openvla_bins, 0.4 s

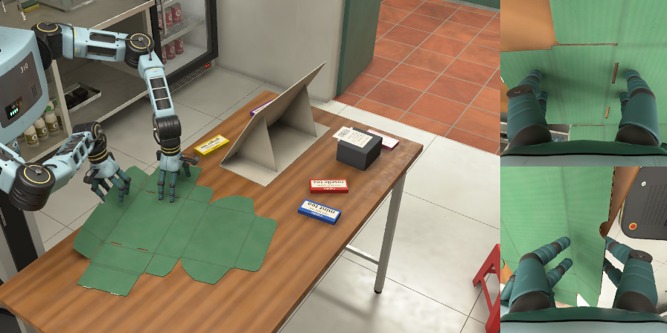R -412 86 1794, 24 82 52, -92 2 40, 40, tips 19 -26 131, 19 31 132, -19 31 132, -19 -26 131. L -242 58 1877, 1 79 61, -31 58 -75, 112, tips 19 67 131, 19 -66 131, -19 -66 131, -19 67 130. Base. Camera 1984, 0 -79 -61

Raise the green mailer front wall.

161 126 113 141 106 158 49 128 128 128 128 125 128 128 125 127 128 128 128 128 128 128 128 128 128 233 128 127 128 128 129 128 128 128 128 128 127 128 128 128 128
